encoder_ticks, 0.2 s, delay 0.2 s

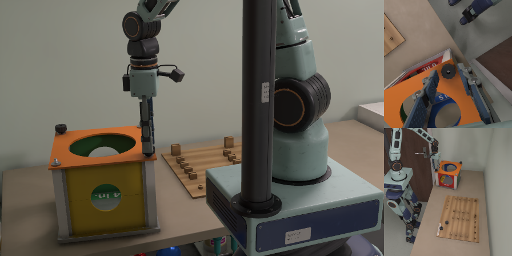R joints -39 13 -5 122 1 45 143, 347 223 253, 0 0 -100, -94 33 0, 44. Torso joints 438. Base. Camera -800 486 696, 90 -29 -33, -32 -95 -2
1601,2196,1997,3436,2063,2558,3677,44,438,0,0,2048

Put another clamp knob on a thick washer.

1676,2140,1964,3455,2063,2595,3523,44,438,0,0,2048
